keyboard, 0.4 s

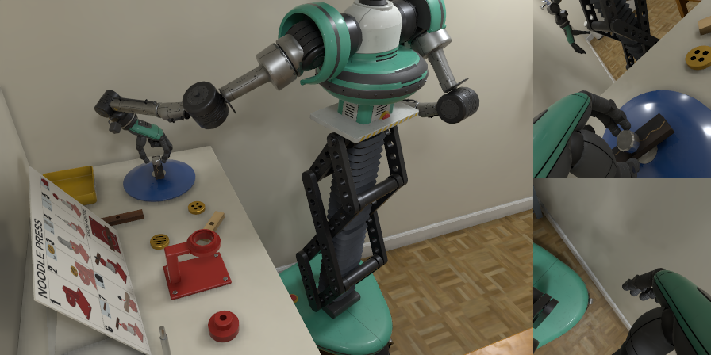R 358 891 1416, 27 91 -32, -59 42 69, 96, tips 15 -12 123, 21 106 124, 4 106 125, -13 107 122, -28 104 102. L -340 745 1138, 1 100 1, -97 1 -23, 36, tips 15 -21 124, 24 -72 125, 6 -72 125, -10 -40 66, -22 -39 60. Base. Camera 1711, 1 58 81, 100 -1 0

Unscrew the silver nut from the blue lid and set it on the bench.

L> d1 k1 x14 thumb 0 -9 0 index 0 9 0 middle 0 9 0
